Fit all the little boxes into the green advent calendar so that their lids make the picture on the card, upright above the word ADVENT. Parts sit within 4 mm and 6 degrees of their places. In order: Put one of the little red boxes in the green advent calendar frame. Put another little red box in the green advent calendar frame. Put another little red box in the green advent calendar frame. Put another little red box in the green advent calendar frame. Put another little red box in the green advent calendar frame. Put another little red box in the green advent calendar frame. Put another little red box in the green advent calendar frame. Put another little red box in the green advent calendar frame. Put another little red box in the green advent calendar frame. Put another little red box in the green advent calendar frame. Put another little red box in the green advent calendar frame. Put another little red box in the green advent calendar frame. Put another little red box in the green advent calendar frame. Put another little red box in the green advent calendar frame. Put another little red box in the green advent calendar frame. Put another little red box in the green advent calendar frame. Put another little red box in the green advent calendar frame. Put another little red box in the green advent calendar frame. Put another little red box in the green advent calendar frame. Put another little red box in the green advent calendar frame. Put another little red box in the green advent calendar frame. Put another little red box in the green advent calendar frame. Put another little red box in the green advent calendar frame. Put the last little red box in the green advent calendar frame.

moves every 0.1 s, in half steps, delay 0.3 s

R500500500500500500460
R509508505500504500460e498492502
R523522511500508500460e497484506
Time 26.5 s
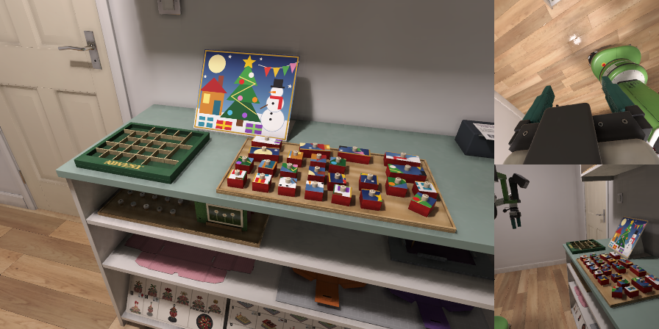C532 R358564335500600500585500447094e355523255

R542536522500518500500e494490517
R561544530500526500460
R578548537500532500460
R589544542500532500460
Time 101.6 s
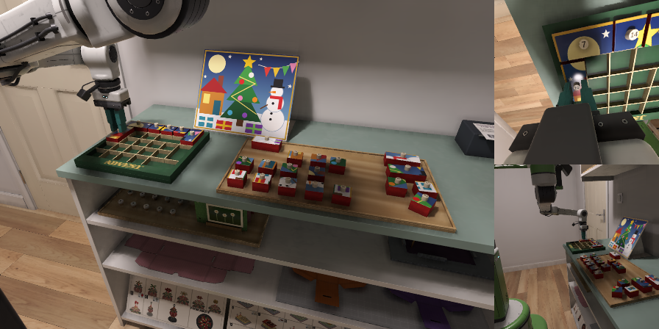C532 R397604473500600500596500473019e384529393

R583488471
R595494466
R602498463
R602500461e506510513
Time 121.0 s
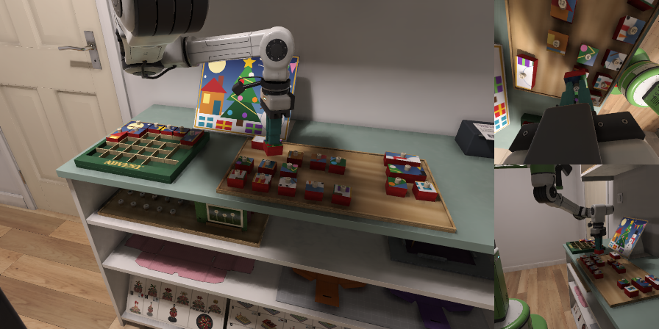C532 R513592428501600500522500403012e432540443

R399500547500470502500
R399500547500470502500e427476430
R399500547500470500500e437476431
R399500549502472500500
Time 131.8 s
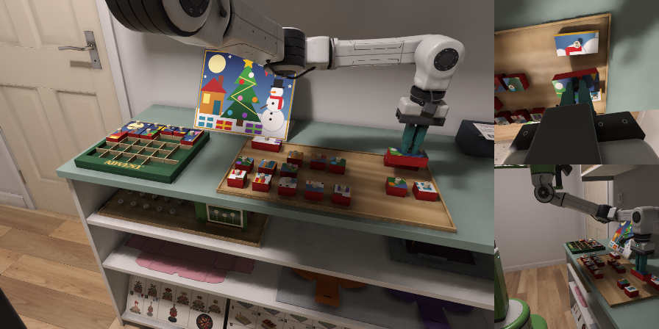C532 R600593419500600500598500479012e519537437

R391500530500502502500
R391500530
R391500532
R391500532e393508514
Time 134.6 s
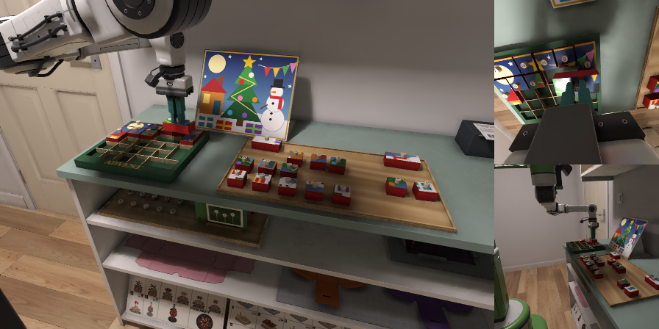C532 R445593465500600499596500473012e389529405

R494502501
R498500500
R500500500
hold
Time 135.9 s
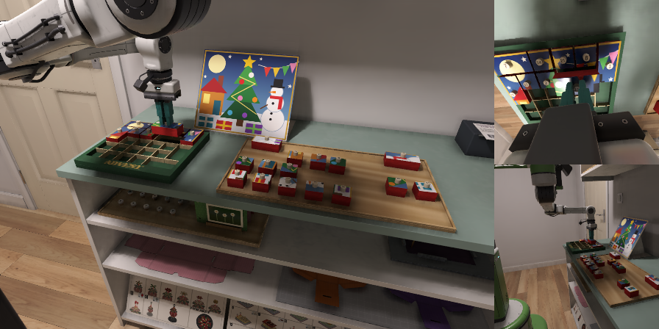C532 R438597467500600499598500480012e388531402

R500520500
R500518500
R500512500
R500508500
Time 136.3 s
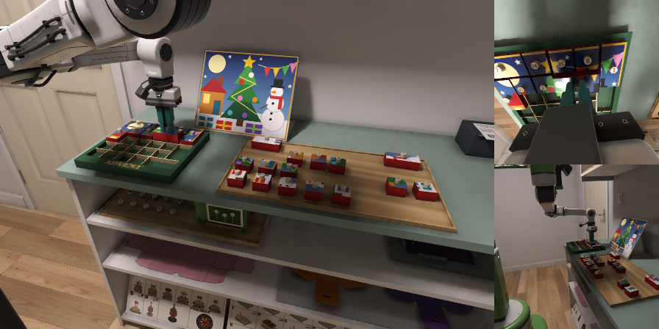C532 R438603467500600499598500480012e389533402

hold
hold
hold
R500500498500500500510
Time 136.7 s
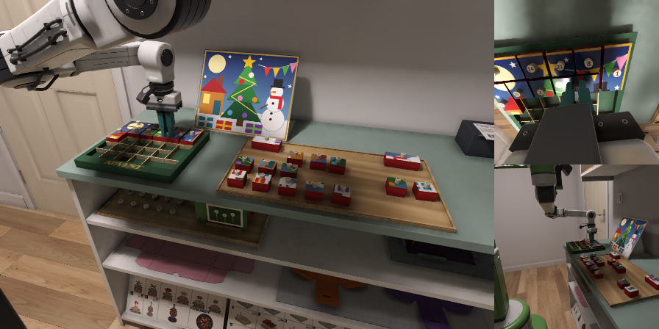C532 R438606467500600499598500480012e389534402

R500500498500500500507
hold
hold
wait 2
R500492500500502500511
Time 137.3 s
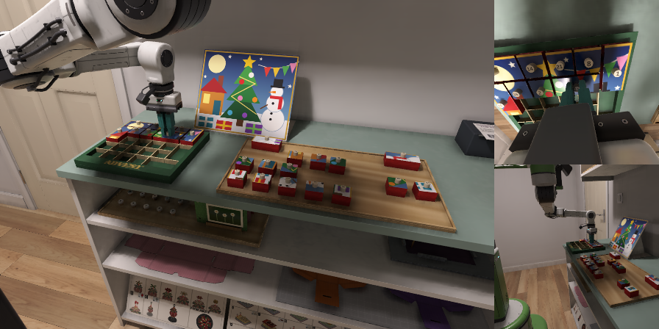C532 R438606467500600500598500480016e389535402

R500478500500508500500
R508468497500518500500
R525466493500528500500
R548470488500534500500
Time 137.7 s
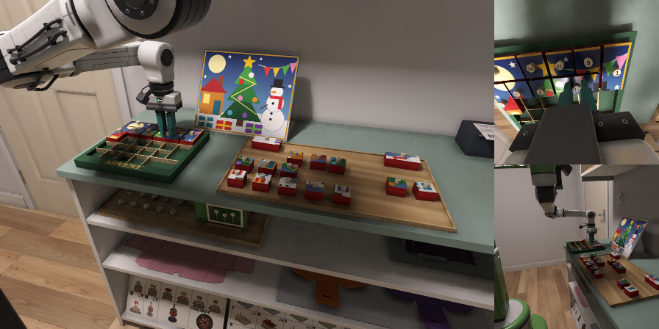C532 R438605467500600499598500479019e389534402

R569478481500538500500e510486532
R588488473500538500500e517492541
R601496469500536500500e528502550
R609500468500536500500e537506559
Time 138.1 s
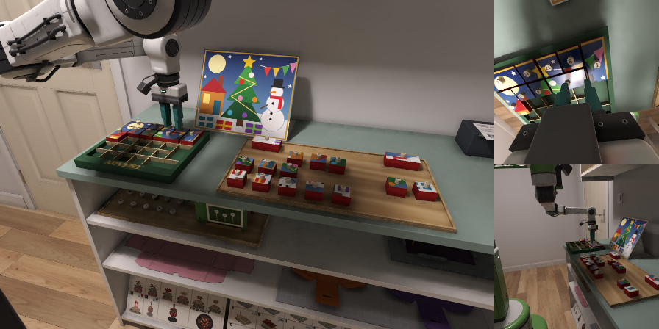C532 R445598465500600500591500459030e389531404

R611500468500536498500
R611500466500536498500
R609500466500536500500
R609498468498536500500
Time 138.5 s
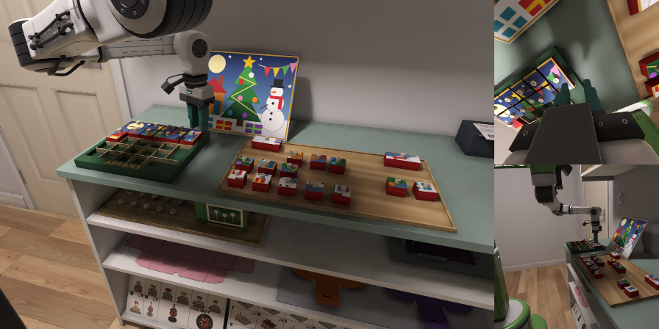C532 R467597459500600500576500435030e395530415

R611498468498536500500e579508573
R611500468500536500500e587504572
R609500468500536500500e594508565
R609500468500536498500e599508558
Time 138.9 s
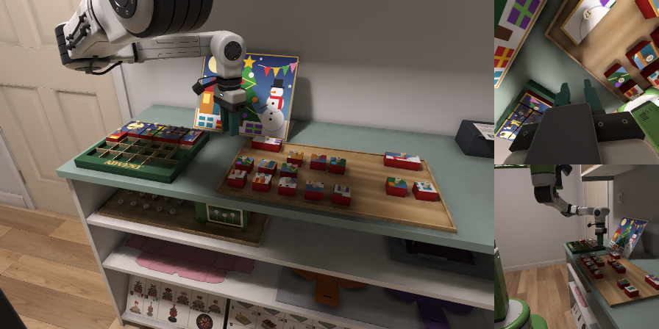C532 R490597452500600500556500417030e408533429

R611498468500536498500
R611500466500536500500
R609504466500538500500
R605506470500536498500
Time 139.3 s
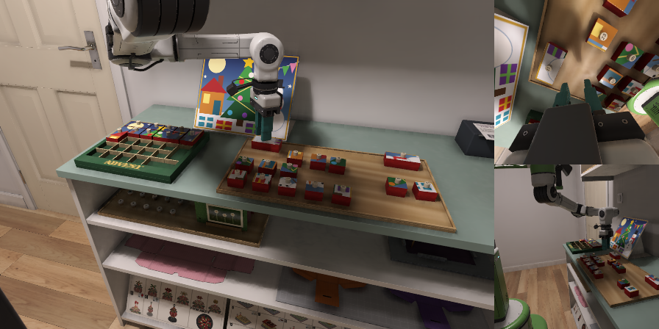C532 R514597445500600500532500405030e428535444

R596510472500536498500e600500519
R580512476500536498500e585496513
R559512482500536498500
R538512487500532500500
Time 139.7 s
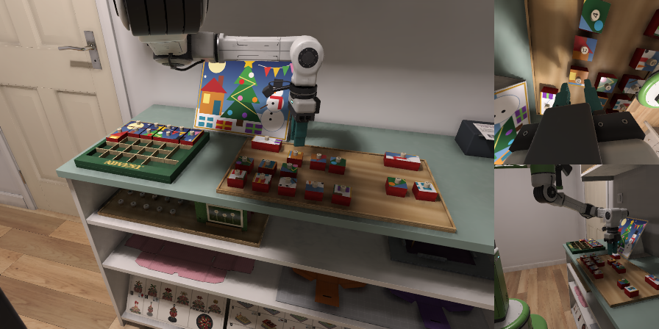C532 R537598438500600500505500400030e453536452

R523510493500526500500
R512506498500516498500
hold
hold
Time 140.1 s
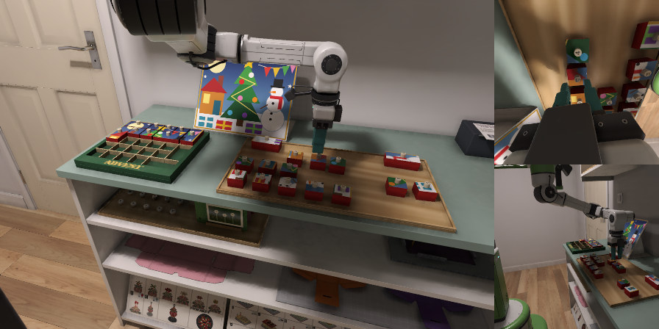C532 R548601434499600500480499402030e468536454

R498500500500500500500
hold
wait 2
R500514498
R501526496
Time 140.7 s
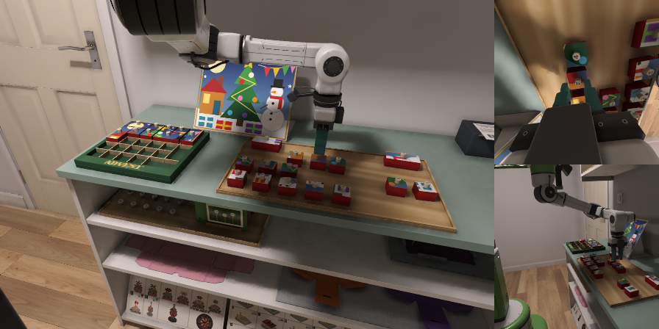C532 R549602434500600500475500403030e469536454

R498524498500502500500
R500514500500502500470
R500508500
hold
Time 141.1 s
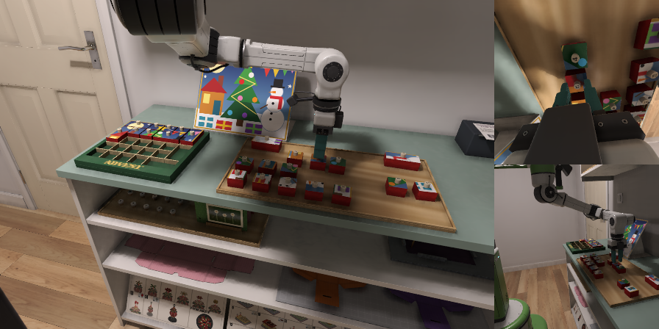C532 R549605434500600500475500403030e469537453

hold
R500500500
hold
hold
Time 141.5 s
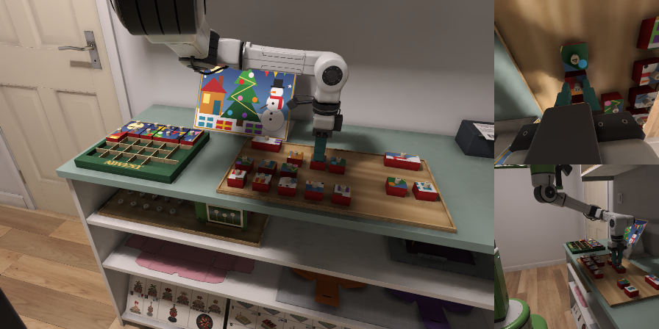C532 R549607434500600499475500403021e469539452

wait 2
R500484500
R500466500
R500452500500496500500e501472510
R496446499500490500500
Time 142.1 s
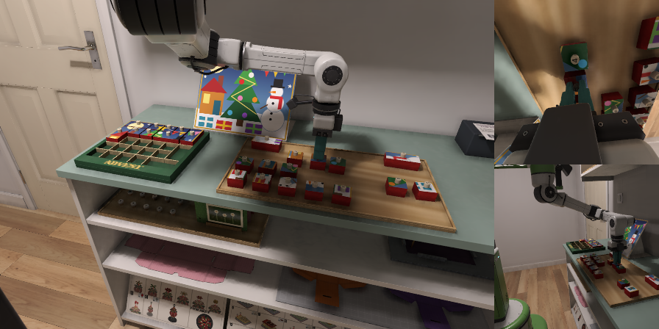C532 R549607434500600499475499403012e469539452

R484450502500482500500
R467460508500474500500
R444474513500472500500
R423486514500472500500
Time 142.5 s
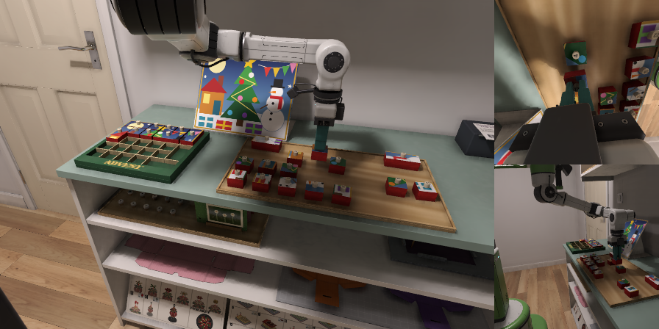C532 R549598434500600500478500402012e469534454

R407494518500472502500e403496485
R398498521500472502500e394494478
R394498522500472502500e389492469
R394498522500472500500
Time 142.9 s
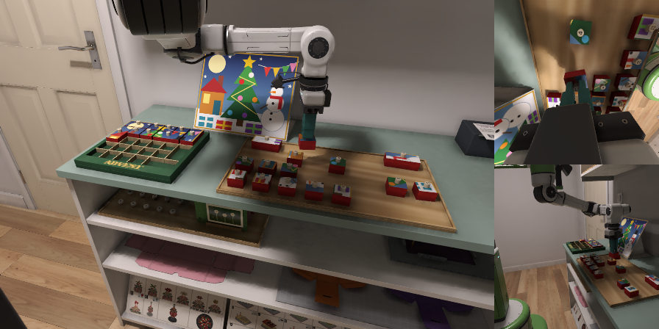C532 R537592436501600500497500400012e456533454

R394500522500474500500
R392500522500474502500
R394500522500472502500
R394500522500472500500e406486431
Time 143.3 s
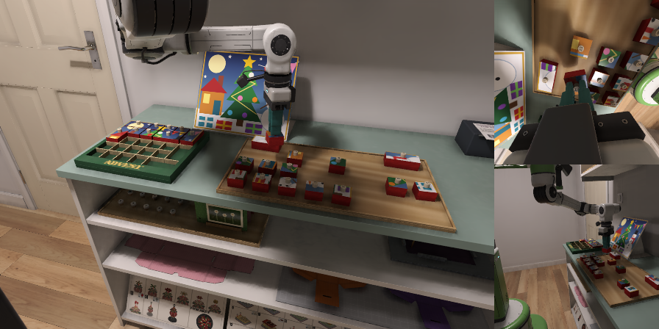C532 R515591441501600500518500402012e433532447

R394500522500472500500e413482428
R394498520500472502500
R394498522500472502500
R394500522500472500500
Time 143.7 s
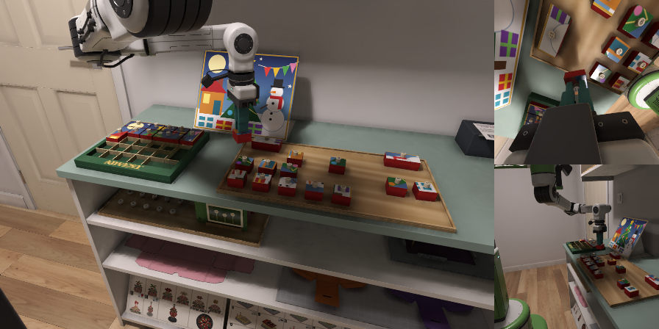C532 R492592446500600500538500407012e411530433

R394500522500472500500
R394500522500474500500e453480427
R392498522500472500500
R394498522500472500500
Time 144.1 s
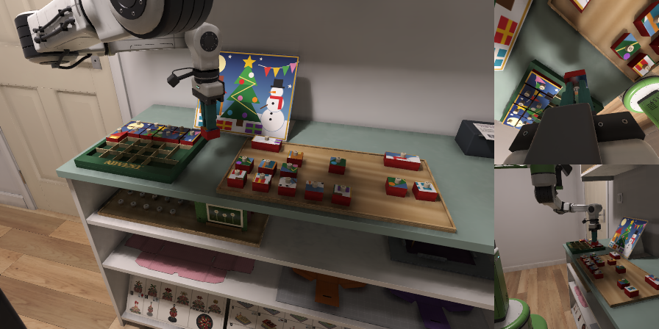C532 R470592451500600500556500417012e395527416

R394500522500472502500
R394500522500472502500
R394502522500472500500
R396504521500474500500e487492462
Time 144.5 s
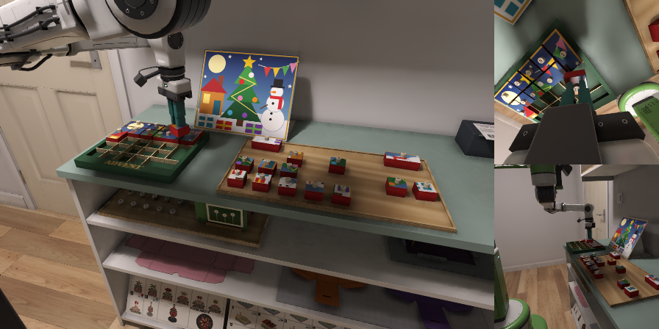C532 R447592456501600500572499431012e386524401

R403506519502474502500e490492470
R413508519502472502500e494496481
R432510513500472500500
R452510510500474500500
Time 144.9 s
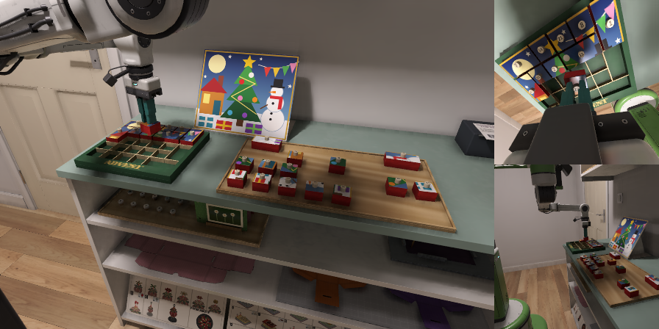C532 R424592461501600499585499447012e382523391

R471508506502478502500
R483504504502484502500
R494502501500492500500
hold
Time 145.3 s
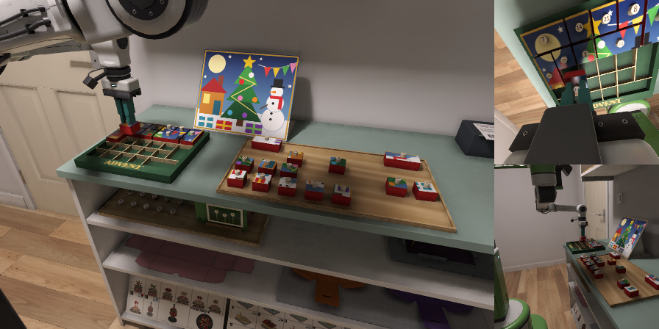C532 R409594464500600499594499465012e381523387

hold
hold
hold
R500510500
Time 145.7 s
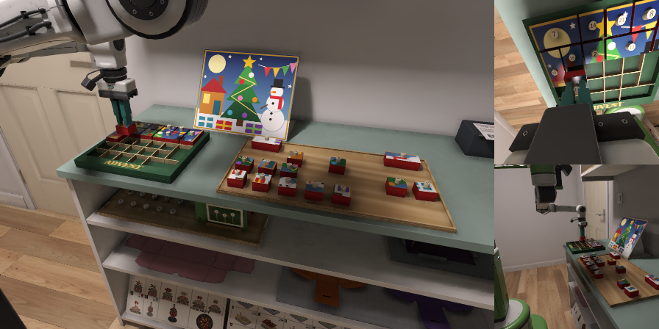C532 R407595464500600500596500472012e381524387

R500522498
R500526498
R500526500
R500524500
R500522498
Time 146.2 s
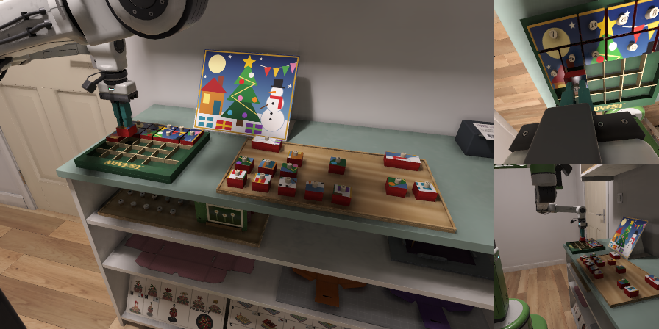C532 R407597464500600500596500472012e382525387

R500520498
R500518500
R500512500
R500508500
